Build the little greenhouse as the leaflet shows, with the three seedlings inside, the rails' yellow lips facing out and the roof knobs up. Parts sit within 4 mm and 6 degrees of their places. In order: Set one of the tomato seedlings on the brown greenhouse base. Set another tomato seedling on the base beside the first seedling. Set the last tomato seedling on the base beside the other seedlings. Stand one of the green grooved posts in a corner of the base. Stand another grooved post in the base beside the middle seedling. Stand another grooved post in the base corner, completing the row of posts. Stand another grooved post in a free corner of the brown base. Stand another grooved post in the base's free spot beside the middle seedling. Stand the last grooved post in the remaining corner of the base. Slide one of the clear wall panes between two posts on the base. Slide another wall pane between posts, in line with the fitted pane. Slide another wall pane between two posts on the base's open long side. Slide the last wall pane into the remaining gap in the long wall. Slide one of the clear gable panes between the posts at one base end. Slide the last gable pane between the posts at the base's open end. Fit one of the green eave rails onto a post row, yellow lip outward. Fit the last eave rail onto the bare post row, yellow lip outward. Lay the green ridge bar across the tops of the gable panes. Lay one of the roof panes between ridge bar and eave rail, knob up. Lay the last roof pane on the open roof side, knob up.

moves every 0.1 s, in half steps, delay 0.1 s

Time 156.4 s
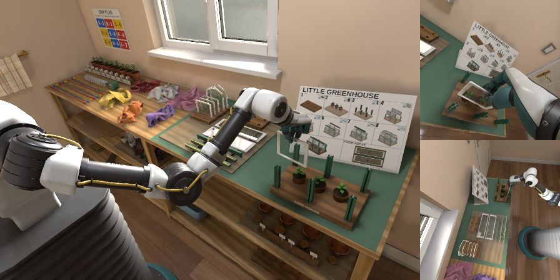C535 R551631427509599507577488563000t515540624i524553625m506554625r490542556l478542551e463619375

hold
hold
hold
R496498499
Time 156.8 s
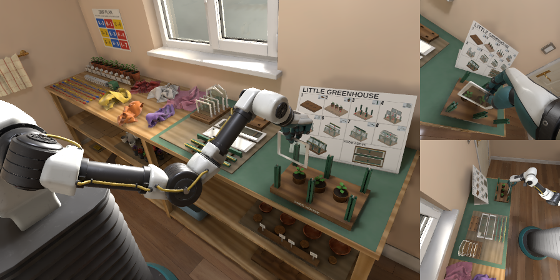C535 R551631426509599507577488562000t515540624i524553625m506554625r490542556l478542551e463619375

R501508487500492500500
R502520477498484499500
R504526474497482501500
R503524475497484501500
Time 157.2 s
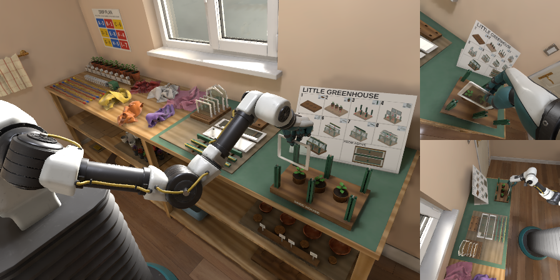C535 R551633424509599507574489567000t515540624i524553625m506554625r490542556l478542551e464619372

R499510485500490500500
hold
R496496500
hold
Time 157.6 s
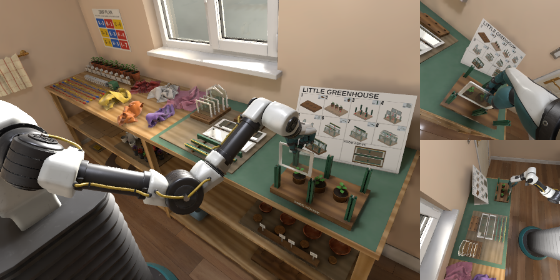C535 R552637420508599507568489573000t515540624i524553625m506554625r490542556l478542551e464619369

hold
hold
hold
R496498499
R496502500
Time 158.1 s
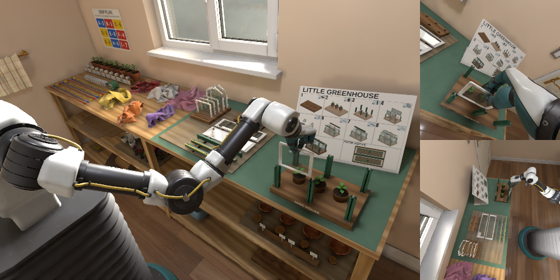C535 R552637420508599507568489572000t515540624i524553625m506554625r490542556l478542551e464619369

R496504500
R497506501
R498506499
R496506499
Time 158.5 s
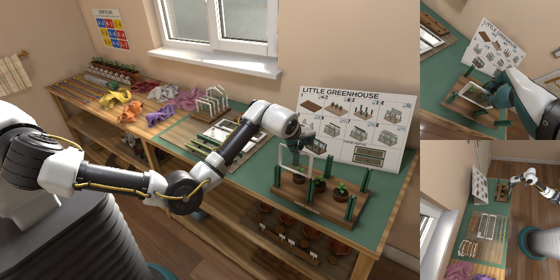C535 R552639420508599507568489572000t515540624i524553625m506554625r490542556l478542551e464620368

R496506499
R496504500
R496504500
R496506500
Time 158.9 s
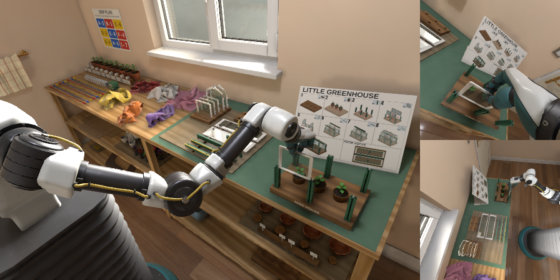C535 R552641420508599507568489572000t515540624i524553625m506554625r490542556l478542551e463621368

R498506499
R498506499
R496506500
R496504500
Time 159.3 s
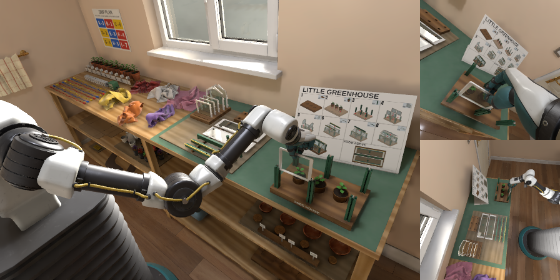C535 R552644420508599507568490572000t515540624i524553625m506554625r490542556l478542551e463622368

hold
hold
hold
R496510499
R496526499
